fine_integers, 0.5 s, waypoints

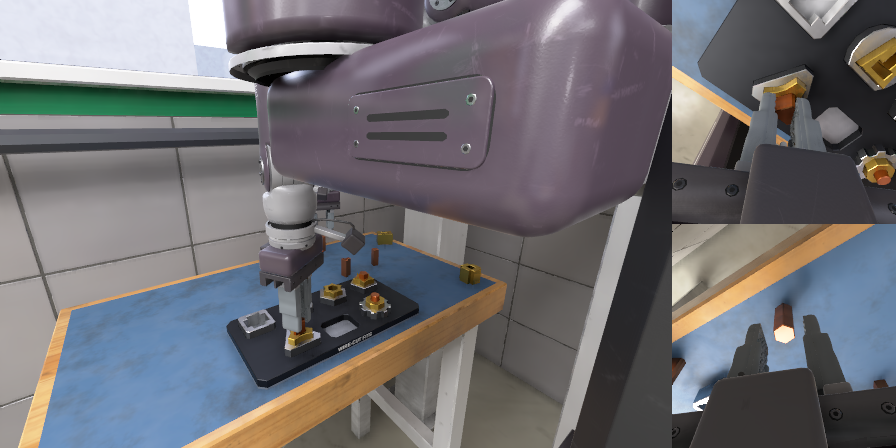R 559 -116 854, 0 0 -100, -34 -94 0, 33. L 226 141 864, 1 -1 -100, 51 -86 1, 16. Base. Camera -139 320 1134, 78 -55 -29, -57 -82 -1
55936,-11617,85375,-30910,5377,9,3348,22562,14149,86361,30220,8235,179,1617,0,0,0

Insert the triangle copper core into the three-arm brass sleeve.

55905,-11609,84797,-30906,5376,10,3348,22511,14120,85155,30227,8227,200,0,8,6,0
